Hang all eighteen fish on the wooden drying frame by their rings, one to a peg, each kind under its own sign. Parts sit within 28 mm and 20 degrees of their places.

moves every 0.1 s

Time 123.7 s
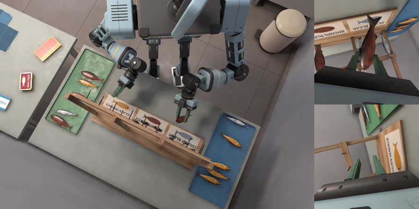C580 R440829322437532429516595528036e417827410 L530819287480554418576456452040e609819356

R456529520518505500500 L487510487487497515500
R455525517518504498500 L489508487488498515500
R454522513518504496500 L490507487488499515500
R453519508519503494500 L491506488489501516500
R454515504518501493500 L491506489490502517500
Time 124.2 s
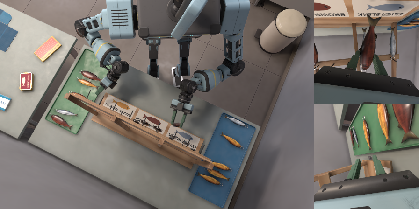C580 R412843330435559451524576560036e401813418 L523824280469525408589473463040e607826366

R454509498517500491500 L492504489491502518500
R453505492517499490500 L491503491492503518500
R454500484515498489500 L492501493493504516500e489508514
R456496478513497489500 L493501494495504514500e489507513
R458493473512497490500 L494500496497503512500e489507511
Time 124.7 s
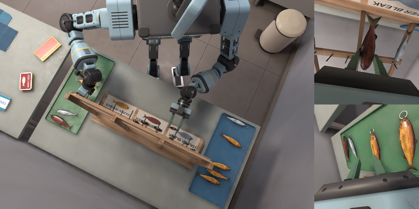C580 R386843323450581469534551579036e387796413 L518825276459503409591496459040e601831375

R461492470511497491500 L496500499498502508500e491505508
R464494467510496490500
R467497466511495488500
R473502472511494487500
R480506480511493487500
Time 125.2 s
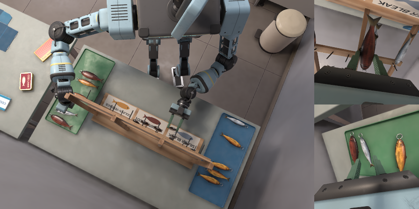C580 R369841307468593483535528589036e380785394 L518825276457500410590500457040e599833377

R487510488510492486500
R491509493509492486500
R495510497508492488500
R497508499507493490500
R499506500505495493500
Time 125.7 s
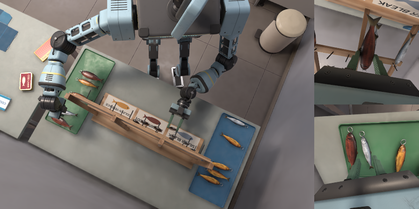C580 R364846304495600497525504597036e382787382 L518825276457500410590500457040e599833377

R500503500503497496500
R500503501502498497500
R500503501501498497500
R500502500501499498500
hold
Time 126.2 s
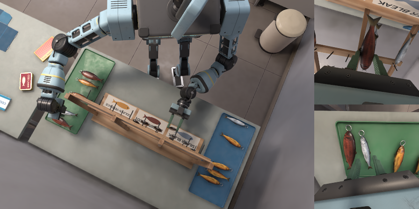C580 R364848304500600500521500598036e384788379 L518825276457500410590500457040e599833377

R500500500500500500500
hold
R498501501 L498500500
R493508502 L490500503
R489516503 L481499507
R492518503 L476500509
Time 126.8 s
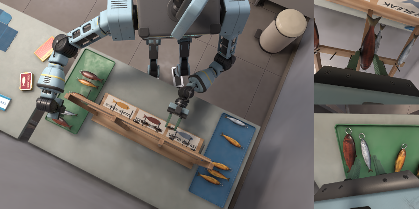C580 R362851305500600500521500598036e384789378 L514825277457500410590500457040e596833377

R497516501500501501500 L476500508
R500513500 L479500506
R501511500 L481501503
R500509500 L484501501e487500497
R500506500 L487501498
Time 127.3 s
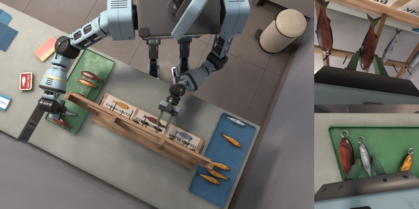C580 R361858305500600500522500598036e386792377 L502825280458500409591500458040e586835378

R500502500 L491501495
R500501500499500500487 L494501493
L496501492
R499500500 L496502492
L496502491
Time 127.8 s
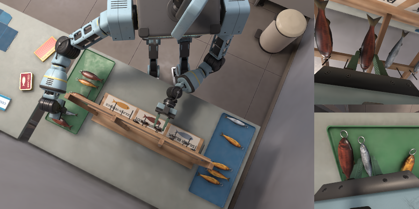C580 R361859305500600500522501598025e386792378 L499826276457500410590500457040e582834376

R499498501 L496503491
R501488503 L496503492
R503480506 L496503493499500500509
R509482514 L498502496
R515490522499499500500e486478529 L500502499
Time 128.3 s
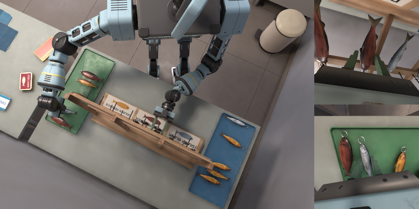C580 R363853308499600499522501598025e383788383 L497827272457499410590500457049e578833374

R518494525e488481532
R522495525498499500500e496497534
R527497525497499500500e505516537
R529497525496499501500e509520538 L501499501
R535498525494498502500e511519539 L504501509
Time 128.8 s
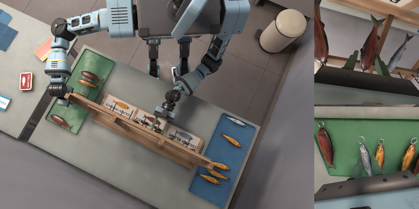C580 R374851320498600495520505598025e382789402 L497827272457499410590500457049e578833374

R542497522492497503500 L507500516501501498500
R548497518491497503500 L507501514503503493500
R551497512490496504500 L505502509505506488500
R552498505490496505500 L507503506506508485500e538484468
R553497500489496505500 L510503506507508484487e539479466
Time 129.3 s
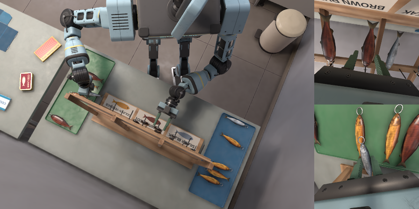C580 R399849330492597478513523597025e388796418 L500828278453510412587491452049e592830368

R553496496489496505500 L513503506508508484500e538476468
R553496493489496506500e511520491 L516503507508509485500e536473470
R552496488488496507500e514526483 L520503507508510485500
R551494485488496507500e519532477 L522503507508510485500
R550494483489496508500e526537472 L525503507508510485500
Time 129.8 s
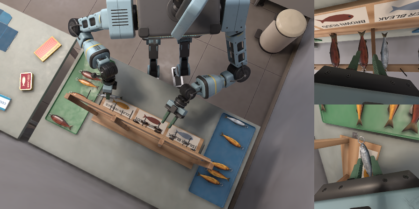C580 R431847325482587455500546589025e396809412 L510830282446538425571473435036e612815353

R550494481489497509500e534539469 L527503507509510485500
R549493479489497510500e540537468 L531503506509510485500
R548493478490497510500 L534505505508510486500
R548492476490497511500 L536506504508511486500
R547492475490496512500 L539507504509511486500
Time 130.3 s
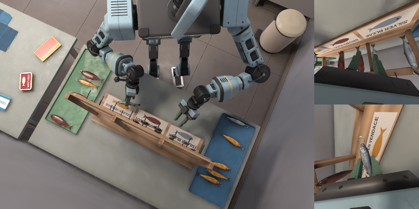C580 R457843313469572438485561578025e418828394 L528832285448563443548466419036e629796346

R546491475490496513500 L542508504509511486500
R546491474491497513500 L545509503508511487500
R546490473491497514500e550511472 L547509502508512487500e521468504
R545489473491496515500e555510485 L548510502509512487500e518471504
R544489475493496516500e553506488 L549510502508512487500e515477506
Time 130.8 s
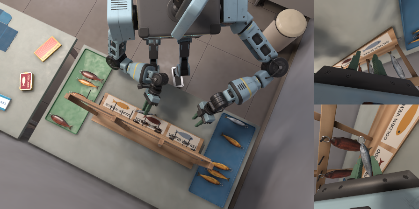C580 R480838300459552425466567566025e444835378 L550837286456581461524469408036e641778347

R542490476494496517500e543499480 L549510503508513487500
R539490477494495518500 L550509503508513487500
R536490478495495518500 L550509502507513487500
R534491481496495517500 L550508502507514487500
R532492483497495517500 L550508502507514487500
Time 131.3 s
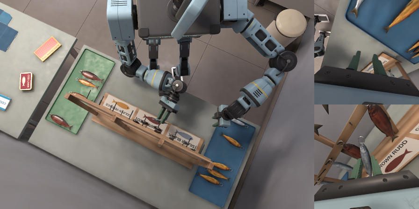C580 R504832286451526417437556554025e463832366 L581842287473595484491481402036e647771351

R529492484498494517500 L550508502506514488500
R527493484498493518500 L550507503506514488500e504492503
R525494486499493518500 L548506503505513488500e503492502
R524494487500493517500 L545506502504512489500e502495501
R523494487501493517500 L536506502504511491500
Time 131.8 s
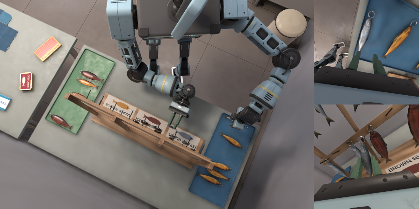C580 R519828277456508411416532545025e472827357 L608846288493600498464495407036e649768353

R522495487502492517500 L526505501503508493500
R519496487502492515500 L513502500501504496500
R516498489502493513500
R512498492502494510500 L500500500
R508499494501496507500
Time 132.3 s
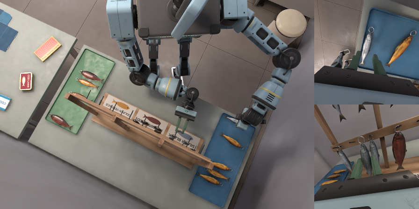C580 R528826271466501406406506534025e476823352 L615848288500600500457500410036e649768353

R505499496501497505500
R505499497501497503500
R502500498500499502500 L500500500
R500500499500500501500
hold
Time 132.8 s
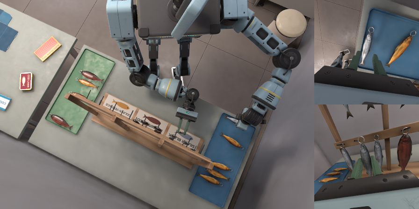C580 R530826270469500405405500531025e476822351 L615848288500600500457500410036e649768353

R500500500
R501500499 L501501500
R506500494 L503509498500501500500
R511499488 L506516496500502500500
R511499485 L505518497500502500500
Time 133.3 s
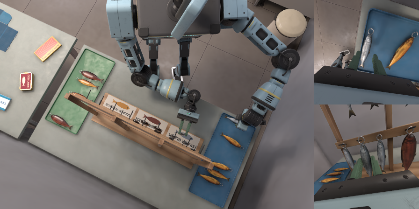C580 R532826267469500405405500531025e479820350 L616851287500600500456500410036e648770352

R507500486 L502516498
R502501488 L500513499
R499501490 L499509500
R498501492 L498504498
R498502493 L497501495
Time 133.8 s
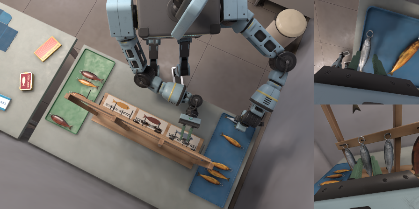C580 R534826261469500405405500531025e482817347 L616857286500600500455500411036e646773351

R497502493 L497500493
R496502493 L497501493
R495502492 L497501493
R496503491 L497501494
R497503492 L500502498
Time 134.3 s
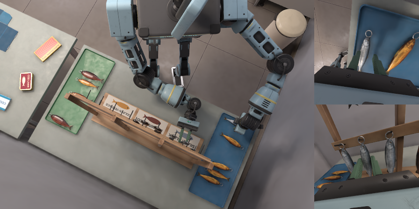C580 R531827256469500405405500531025e482816346 L615857283500600500455500411036e644773348

R498503494500500500509 L503503502
R499502497 L504505503
R500501499 L503507501
hold
R500501501 L500501500499500500487
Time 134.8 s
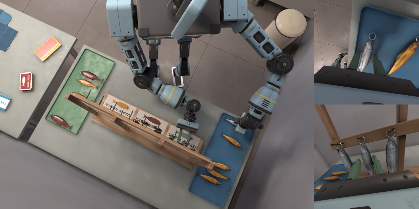C580 R531828255469500405405500531034e482816345 L616859284500600500455500411036e644774349

R502500509 L500500499
R503501519
R493503528500500499500
R479506533501499497500e467520513 L500498500
R469508536501499496500e457521515 L500491500499502500500
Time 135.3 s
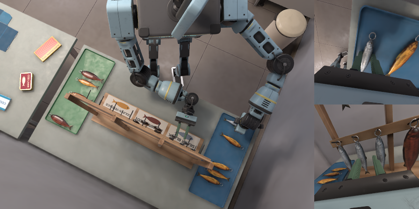C580 R529829264470501405405501530034e474822350 L616859283500600500455500411025e644774349

R464509537502500496520 L500483498497503499500
R462510537502500495500 L498481496493506497500e508487506
R461509537502500495500 L496483494489510496500e509487508
R460509536502501494500 L493484493487512496500
R459509536502501494500 L492484491486512495500
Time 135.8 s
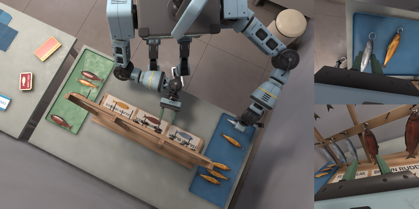C580 R510834285471507404405509529054e450830362 L615851281504599487445491417025e649768353

R458509535503502494500 L490483490486511495500
R457509534504502494500 L490481490486511496500
R457509532504503493500e458497525 L488480489485512496500
R456508532504504493500e459494524 L488480489485512496500
R455508531505504493500e459490525 L486479489486511496500
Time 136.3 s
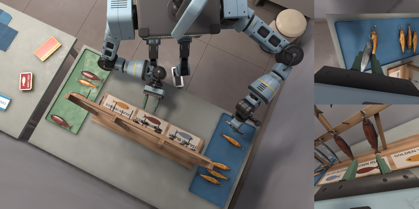C580 R487839304470518406407519533054e427830377 L608840276505591459427476436025e652766357

R455508529505504492500 L486476489486511496500
R453508527505506491500 L484475488485511495500
R452508526506507491500 L483474488485511495500
R451507525507507491500 L482472488485511496500
R450506523508508490500e459467516 L482470489485511496500
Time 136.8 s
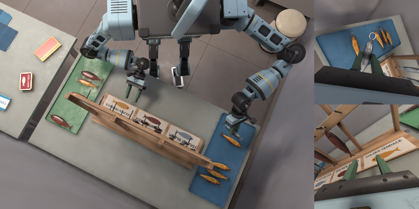C580 R458844321465535413416530546054e404819391 L599825270500574433412468464025e653765358

R449506519508510489500e460461511 L480470490486511496500
R448505516508511489500e462456508 L479469490485511496500
R448505512509511489500e464451503 L478468490485511496500
R450505508509511488500e467446499 L477469491485511496500
R453502504508512488500e472443493 L477466491485510496500
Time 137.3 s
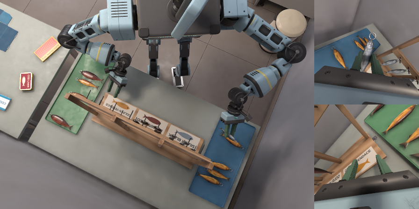C580 R430846329459556428435538566054e384793395 L587808265489553416405469493025e653764358

R454502501509513489500 L476467493485510496500
R456502497509513489500 L475468493485510495500
R458502493508513488500 L475468493484510495500
R458501490508513488500 L475468493484510496500e495498493
R459500487509513489500 L474469494485510496500
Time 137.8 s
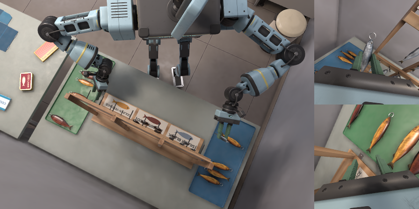C580 R405847327458574448462538584054e375761388 L573790261476528407404479519025e651763354

R461500485508513489500 L474469494485510495500
R462500482508513489500 L474472494484510495500
R462499479508513489500 L475474494485509495500
R463499476507514488500 L478479495487507496500
R464499474506514488500 L483484495490506497500
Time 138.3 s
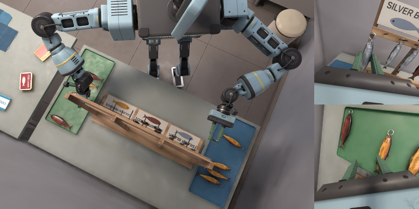C580 R384846316465588469493530595054e375750386 L559775259461505408408496539025e647764349

R465499473506514489500 L489491496494504498500
R465500472506514489500 L494495498497502499500
R467501471506514489500
R469501472506514489500
R473502474506514489500
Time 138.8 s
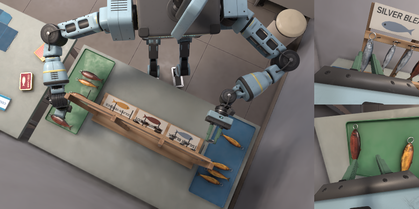C580 R365846301480597487524518595054e378774383 L556772258458500409409500542025e645765348

R477503477506513490500
R481504481506513490500
R487503488505512492500
R492503493504510494500
R495502498503507496500
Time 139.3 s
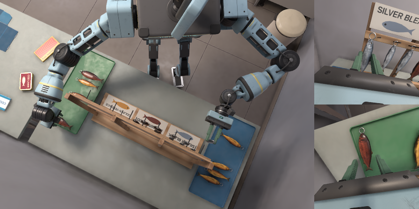C580 R357847292497600498546504589054e388786364 L556772257458500409409500542025e645765348

R498501500502505497500
hold
R499500500
hold
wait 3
R499500500
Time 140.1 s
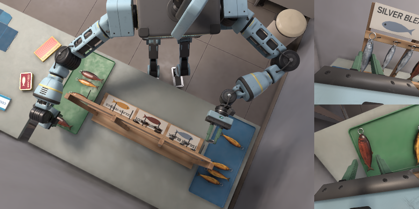C580 R356848292500600500551500586054e389786361 L556772258458500409409500542025e645765348

hold
R499500500
hold
R500500500
hold
R499504503 L495500500
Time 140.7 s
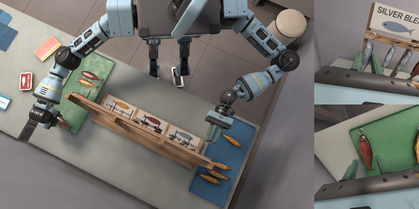C580 R356848292500600500551500586054e389786361 L556772258458500409409500542025e645765348

R497512507 L486500501
R497517508 L482500500
R498516504 L482500497
R500513501 L487500494
R501510500 L492501493
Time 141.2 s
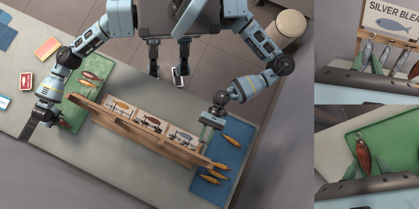C580 R355855294500600500551500586054e390788362 L548772257458500409409500542025e640766343

R501507502500500501500 L495501493
R502503504 L495501494
R503500506 L496501493
R504500506 L497502493
R504500506 L496502492
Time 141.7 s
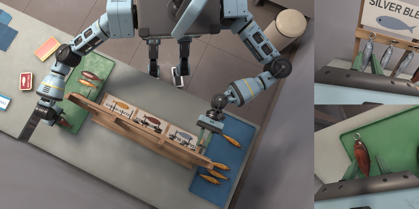C580 R356857297499600500551501586054e389789366 L546773252458500409409500542025e637766340

R503500506 L496502492
R501500504 L496502492
R499501500 L497503494
R497501497 L498503495500500500509
R496502496 L499502497
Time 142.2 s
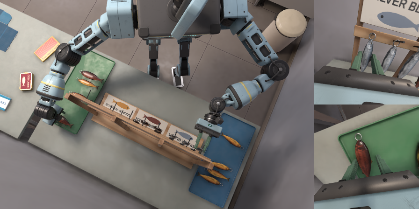C580 R356857297500600500551500586054e388789367 L544775249458500409409500542034e634768338

R497503497
R499505499
R499505500 L502500505
L506500513
R500500500500500500484 L509502515503498501500e510494507
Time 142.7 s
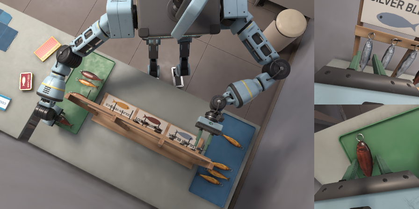C580 R355859297500600500551500586054e389790365 L545775251458500409409500542034e636768339

R500499501 L509505510508495502500
L509507504512492503500
L511512502514490503500
R499495500 L513514502515490503508
R500485500499499502500 L515516503515490504500
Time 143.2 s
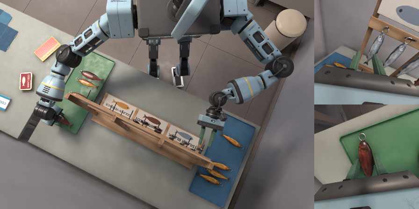C580 R355857297499600500551500586040e389790365 L552780254473521406404486525042e637763339

R500479502497497506500 L516516503515489504500
R503479507496494511500 L518518503515489504500
R507481511495492514500 L518519503515490504500
R511483515494491515500e478464535 L519521503515490504500
R514484518494491515500 L520522502515490504500
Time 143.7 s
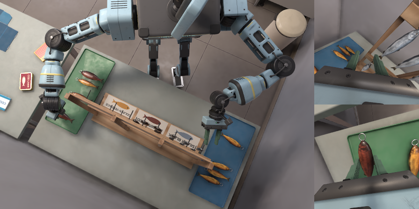C580 R358847301479597491539517590040e379778381 L561790255487543411403476502042e637761339

R517486519495491515500 L521523503515489504500e500496500
R519487519495491515500 L522525503515489504500
R520488520495491515500 L522527503516490504500
R521489520495491515500 L523529503516490504500
R521489519495491515500 L524529503515490504500
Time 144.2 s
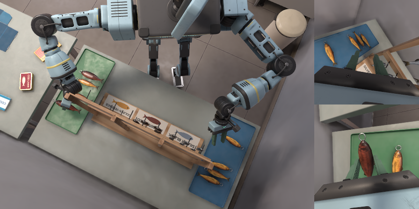C580 R369840313451584474512536593040e376749385 L574806257500569428408471473042e638761340

R522490519496491515500 L524530503515490504500
R522489518496491515500 L524530503515490504500
R523489516495491516500 L524530503515490504500
R525489515495491516500 L524529503515490504500
R526490514496491516500 L523529503515490504500
